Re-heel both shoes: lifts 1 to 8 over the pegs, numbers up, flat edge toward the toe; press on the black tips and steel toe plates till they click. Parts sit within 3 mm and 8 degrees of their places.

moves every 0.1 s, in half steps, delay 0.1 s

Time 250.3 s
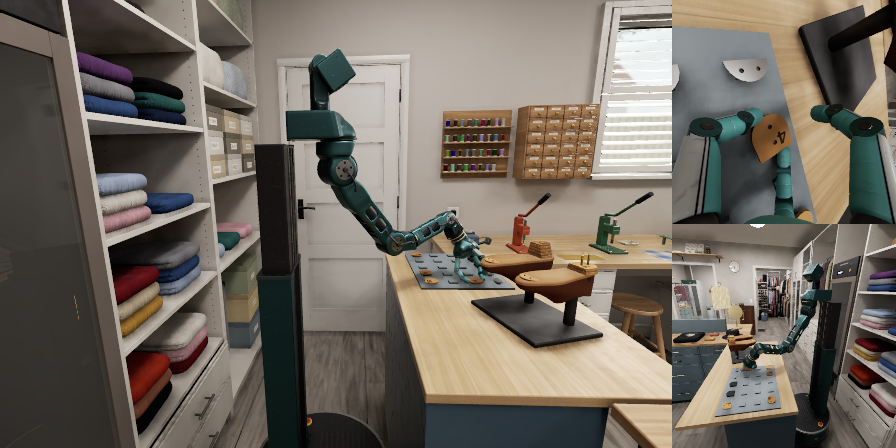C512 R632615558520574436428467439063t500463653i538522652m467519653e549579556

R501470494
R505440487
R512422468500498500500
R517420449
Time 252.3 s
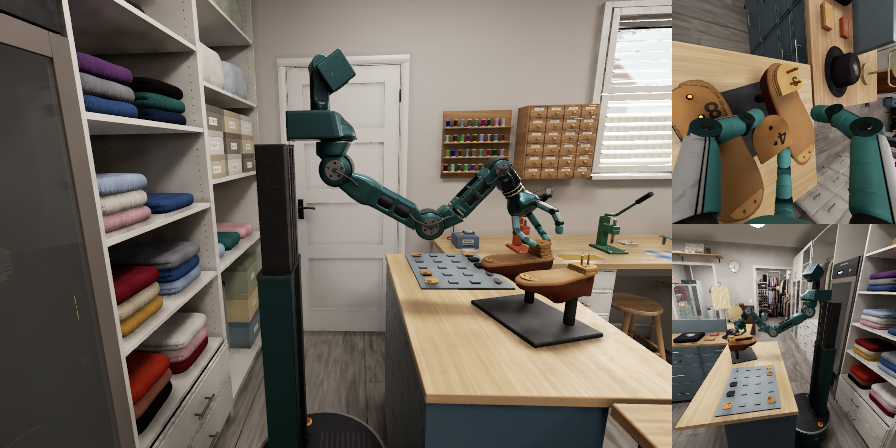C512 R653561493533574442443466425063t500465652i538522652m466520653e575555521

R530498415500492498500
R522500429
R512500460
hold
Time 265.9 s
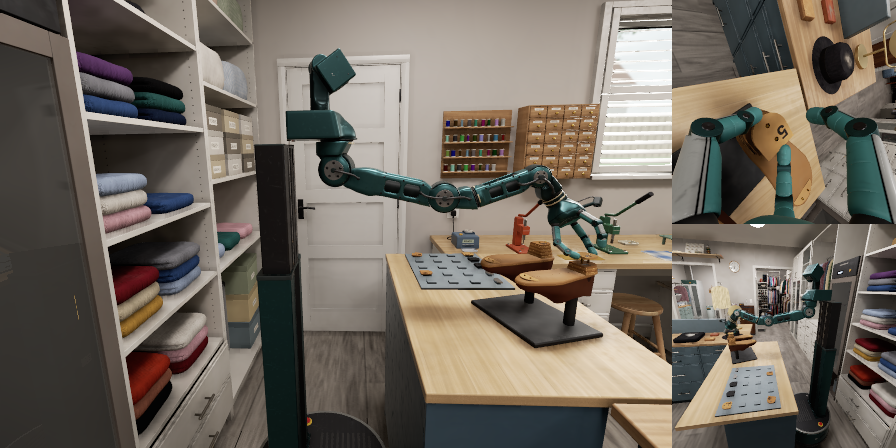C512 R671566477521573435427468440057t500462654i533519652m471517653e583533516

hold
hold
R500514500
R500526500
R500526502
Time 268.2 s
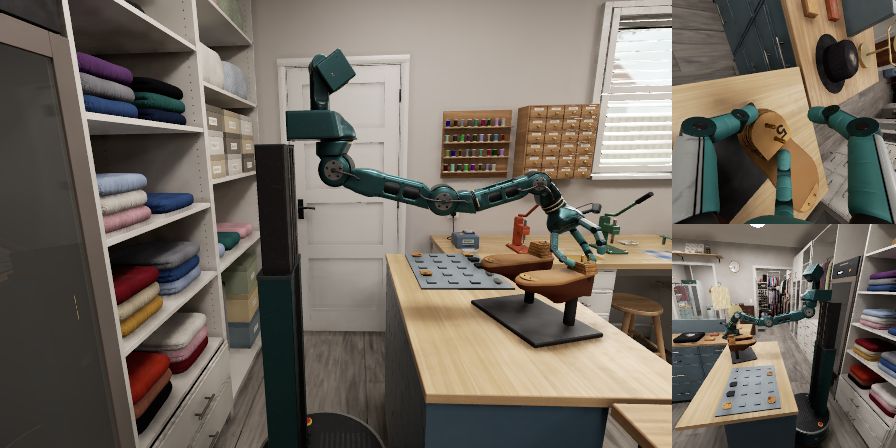C512 R671569477521573435427468440068t500457652i535520652m463521653e583535516

R464470578510494500500
R455488596512494501500
R454494602514494501500
R454502602516492504500
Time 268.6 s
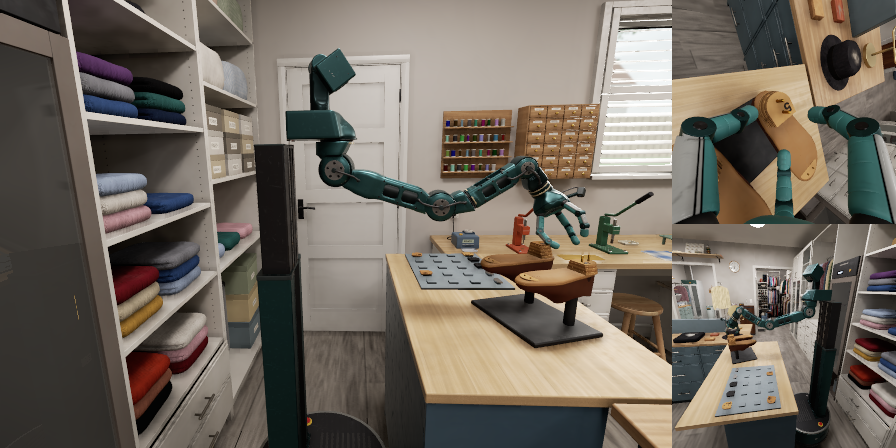C512 R666561488523576440428472436068t500457652i535520652m463521653e581542521

R456504600516492504500
R457512597518492502500
R455522596520490503500
R455530596520490503500
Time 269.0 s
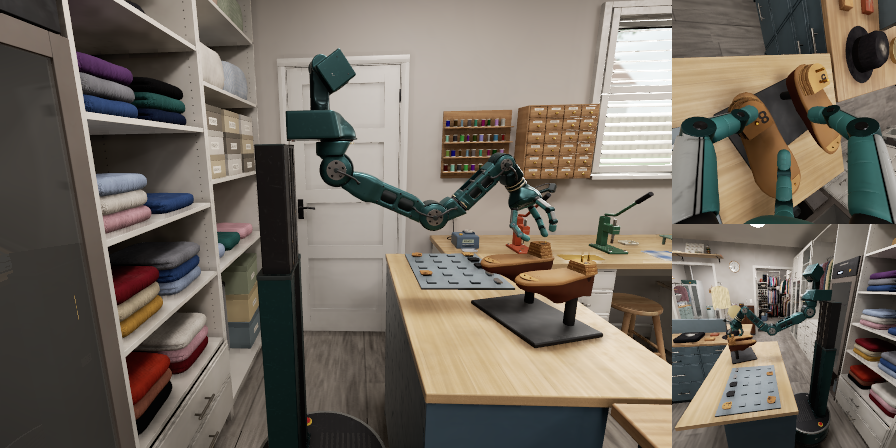C512 R656561512526584452433479429068t500457652i535520652m463521653e578551529

R457532597520490503500
R458532595522490503500
R458532595522488501500
R456532594522488501500
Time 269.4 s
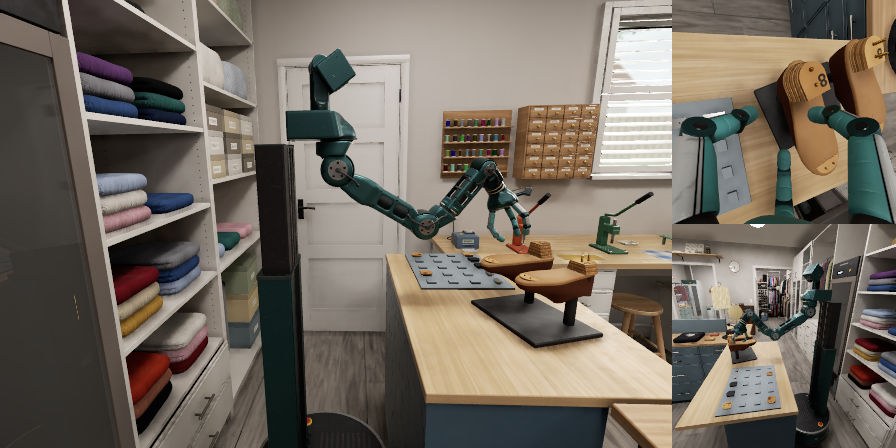C512 R647568533528590466439489421068t500457652i535520652m463521653e573560536

R456532594524488504500
R458532593524488504500
R458532593524488502500
R458532593524488502500
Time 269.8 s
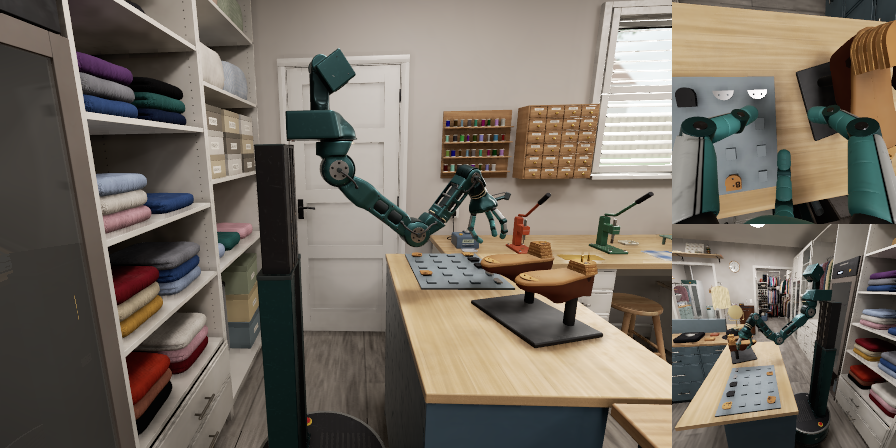C512 R638575553529594484446502416068t500457652i535520652m463521653e566567541

R458532593524488502500
R458532593522488501500
R458532595522488501500
R458532593522488501500
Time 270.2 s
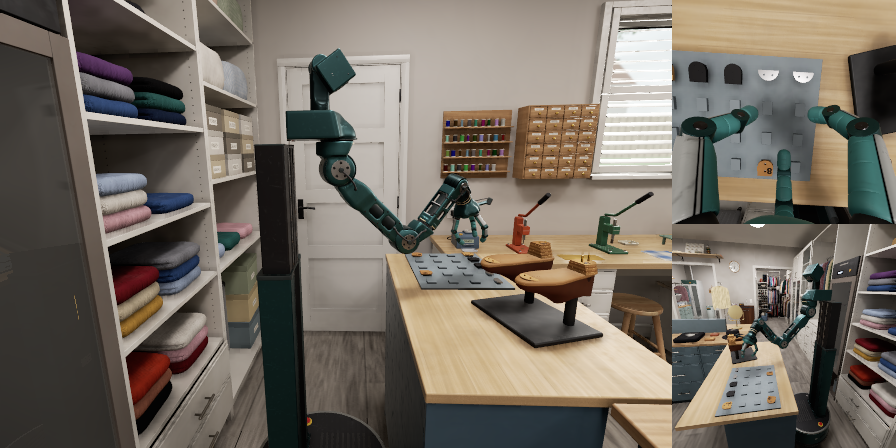C512 R629581573528596503454516413068t500457652i535520652m463521653e558575546

R458532595524488504500
R458532593522488503500
R458534593522488501500
R458534593522490501500
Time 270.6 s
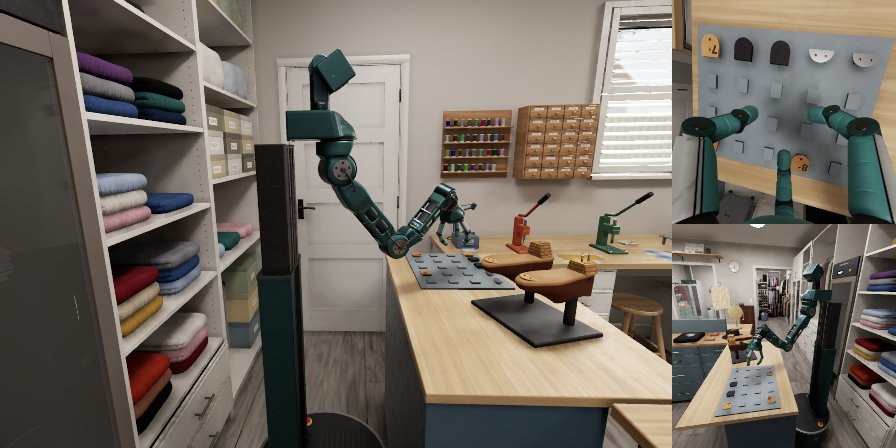C512 R621587591526595518460528413068t500457652i535520652m463521653e550580549

R458532593520490501500
R458532593518490500500
R458532595518490500500
R460532593518492502500
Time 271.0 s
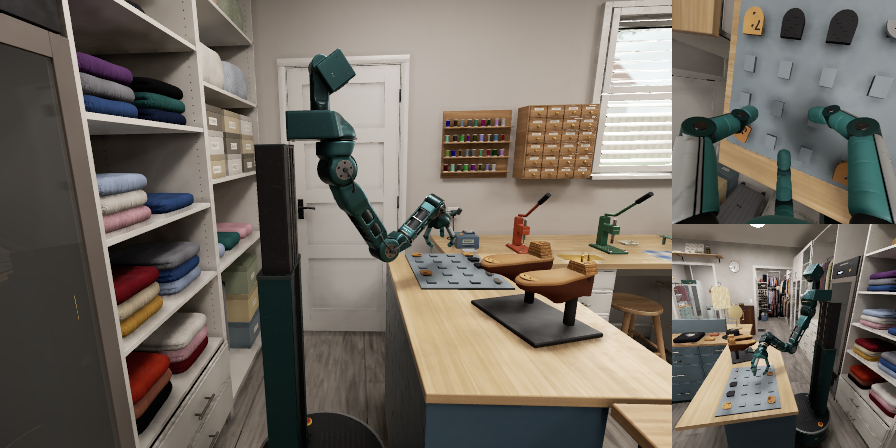C512 R611595614523591535467541415068t500457652i535520652m463521653e542584553

R458532595518492502500
R458534595516492500500
R458532593515492500500
R463528583510494500500
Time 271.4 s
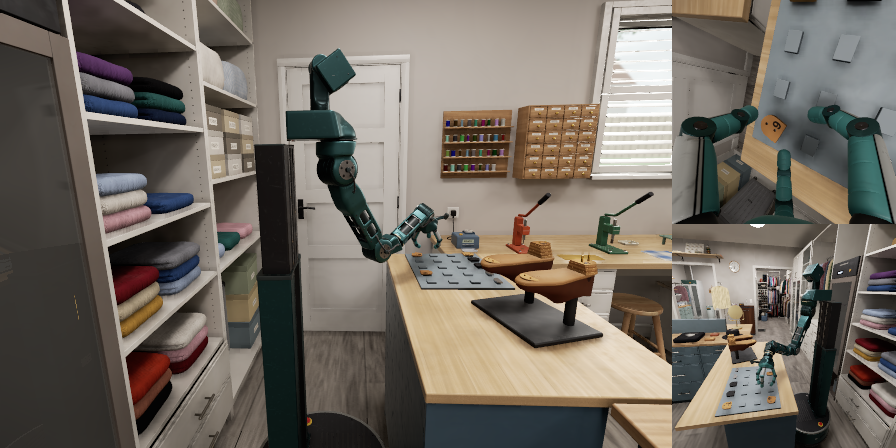C512 R603602634519586547472551419068t500457652i535520652m463521653e537586557

R471522567508496500500
R484512539
R495504513
hold
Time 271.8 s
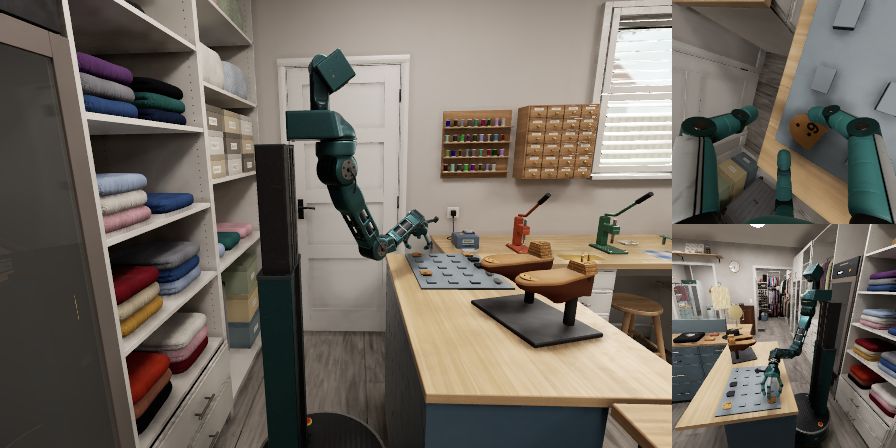C512 R596607649518583553474555421068t500457652i535520652m463521653e534585562

hold
hold
R498526500
R498548501
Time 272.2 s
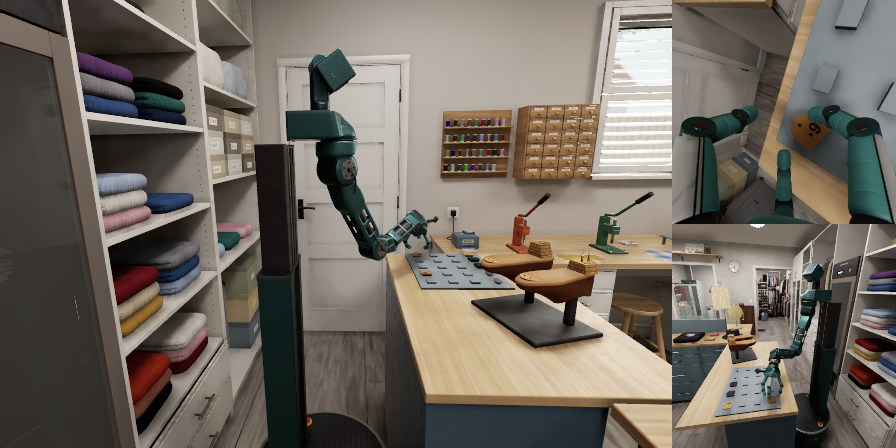C512 R596606649518583553474556421068t500457652i535520652m463521653e534585562

R498548500
R500528500
R500514498
hold
